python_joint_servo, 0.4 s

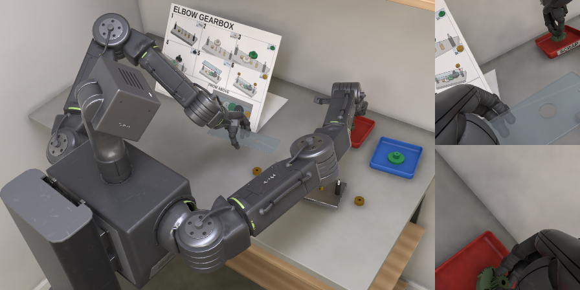R joints 94 15 -109 40 97 -44 13, 750 -145 898, 2 -1 -100, 97 23 2, 7, tips 12 29 104, 20 50 105, 5 47 105, -8 36 47, -18 35 43. L joints 123 24 -119 126 66 -68 128, 460 21 953, 6 -22 -97, -97 -26 0, 36, tips 13 -11 104, 20 -64 105, 5 -56 105, -9 -36 47, -18 -35 43. Torso joints 642. Base. Camera -303 -671 1909, 51 52 -69, 66 -75 -8
right.servo_j([1.634, 0.263, -1.908, 0.690, 1.699, -0.763, 0.235])
right.gripper.move(0.007)
right.move_thumb(0.012, 0.029, 0.104)
right.move_index(0.020, 0.050, 0.105)
right.move_middle(0.005, 0.047, 0.105)
right.move_ring(-0.008, 0.036, 0.047)
right.move_little(-0.018, 0.035, 0.043)
left.servo_j([2.150, 0.411, -2.069, 2.197, 1.149, -1.183, 2.238])
left.gripper.move(0.036)
left.move_thumb(0.013, -0.011, 0.104)
left.move_index(0.020, -0.064, 0.105)
left.move_middle(0.005, -0.056, 0.105)
left.move_ring(-0.009, -0.036, 0.047)
left.move_little(-0.018, -0.035, 0.043)
torso.move(0.642)
base.move(0.000, 0.000, 0.000)

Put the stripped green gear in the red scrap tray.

right.servo_j([1.600, 0.265, -1.919, 0.701, 1.663, -0.720, 0.264])
right.gripper.move(0.000)
right.move_thumb(0.012, 0.035, 0.102)
right.move_index(0.019, 0.047, 0.104)
right.move_middle(0.005, 0.045, 0.104)
right.move_ring(-0.008, 0.035, 0.047)
left.gripper.move(0.021)
left.move_thumb(0.014, -0.023, 0.103)
left.move_index(0.020, -0.059, 0.104)
left.move_middle(0.005, -0.050, 0.103)
